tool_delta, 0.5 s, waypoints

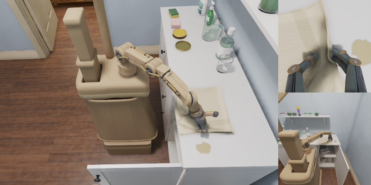R 288 863 446, 45 88 -13, -25 -2 -97, 31, tips 0 -23 122, 10 22 123, -10 22 123. Camera 1749, -3 79 61, 100 4 0

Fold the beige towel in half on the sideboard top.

R471493487512489518500t500500500i500500500m500500500
